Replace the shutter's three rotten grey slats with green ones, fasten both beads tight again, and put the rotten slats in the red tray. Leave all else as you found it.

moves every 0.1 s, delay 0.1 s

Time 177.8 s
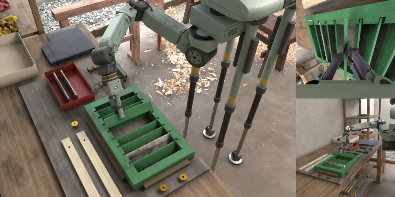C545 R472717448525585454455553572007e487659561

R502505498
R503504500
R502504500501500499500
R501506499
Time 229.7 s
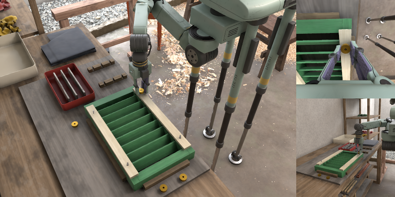C545 R492719486501600500588500548026e502656577

hold
R499500501500475500510e493515501
R499500501500450500500
R499500500500440500500
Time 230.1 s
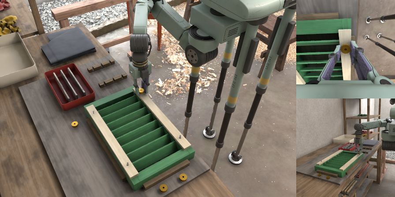C545 R492719487500600500582500557027e500658577

R500500500500441500500e487529497
R501500500501441500500
R500500500500441500500e494512497
R500500500500439500500e497505498
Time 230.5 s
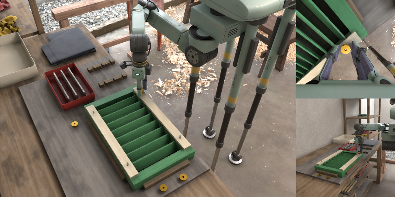C545 R492719487501600500519500598036e495670576

R500500500500440500500e500499500
R500501500500441500500e498504499
R500500500500441500500e500500501
R500500500500441500500e501497500
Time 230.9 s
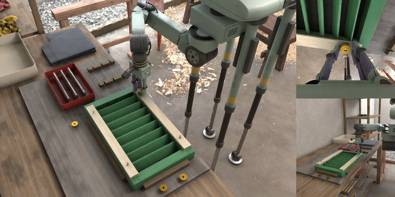C545 R491719486500600501435500576036e494672575

R500500500500440500500e500500500
R500500500500440500500e501498501
R500500500500439500500e500501500
R500500500500440500500e501499501
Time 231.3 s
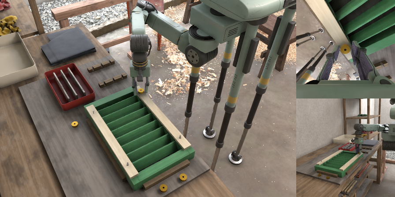C545 R491719486500600500401500487036e494671575

R500500500500440499500e499504500
R500500501500441499500e501499500
R500500500500440500500e500500500
R500500500500440500500e500499500
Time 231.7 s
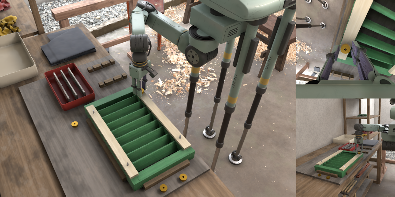C545 R491719487500600500448500415036e494672576

R500500500500441500500e499503499
R500500500500441500500e500501500
R500500500500439500500e501498500
R500500500500440500500e500501501
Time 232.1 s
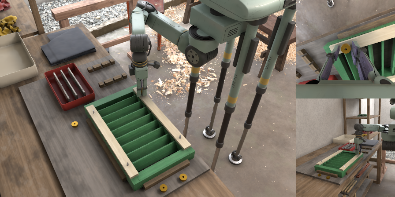C545 R491719487500600500533500405036e494672576

R500500500500443500465
R500500500500461500500
hold
R500500500500518500500
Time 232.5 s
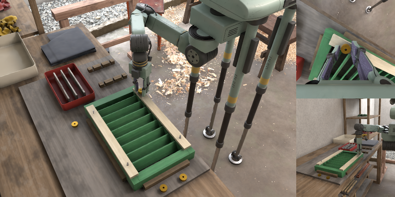C545 R491719487500600500589500455031e493676575

R500500500500546500500e509476503
R500500500500558500500
R500500500500560500500
R500500500500561500500
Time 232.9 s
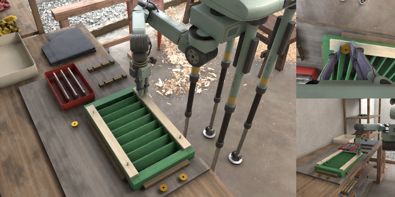C545 R492719487500600500565500424026e496669576

R500500499500560500500e513468499
R500500499500560500500e508479498
R499500499500560500500e505488499
R499500499501561500500e499497498
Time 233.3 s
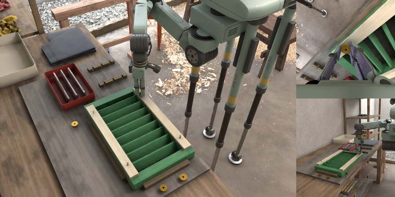C545 R492719487500600500470500405026e501657577

R499500499501561500500e497502499
R499500499500560500500e500499499
R499500499500561500500e499501500
R499500500500561500500e499503501
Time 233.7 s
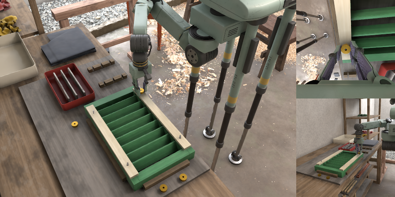C545 R492719487500600500406500465026e501656576

R499500500500561501500e499502500
R499500500500561501500e498504499
R499500500500561500500e500500499
R499500500501561500500e500497499
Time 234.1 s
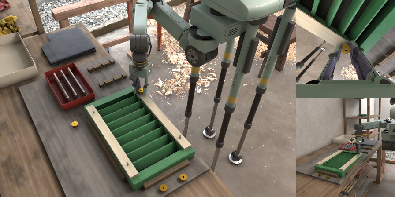C545 R492719487500600500414500551026e500657576

R499500500501561500500e500498500
R499500500501560501500e500498500
R499500500501561501500e499501500
R499500501501561500500e500500500
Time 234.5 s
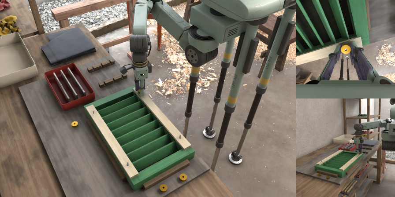C545 R492719486501600500487500599026e501657576

R499500501501561500500e501497500
R499500501501562500500e499500499
R500500501501556500500e502495499
R500500500501534500500
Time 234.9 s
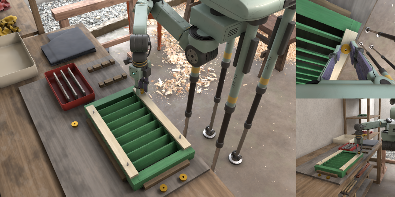C545 R492719486500600499571500571026e501657577

R500500500501513500500
hold
hold
R500500501500475500510
